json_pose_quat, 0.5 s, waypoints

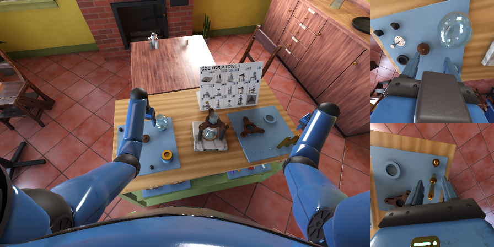R 560 -602 177, 15 -21 -97, -83 -56 0, 45. L 586 237 155, 0 0 -100, -11 -99 0, 63. Base. Head 3 57. Camera 100 3 917, 54 3 -84, 5 -100 0
{"right": {"position": [0.560, -0.602, 0.177], "rotation": [0.060, 0.876, -0.465, 0.115], "gripper": 0.045}, "left": {"position": [0.586, 0.237, 0.155], "rotation": [0.002, -0.998, 0.057, -0.001], "gripper": 0.063}, "base": [0.000, 0.000, 0.000], "head": [0.051, 0.996]}

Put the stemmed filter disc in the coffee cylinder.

{"left": {"position": [0.579, 0.374, 0.103], "rotation": [0.004, -0.998, 0.057, -0.002]}, "head": [0.049, 0.996]}
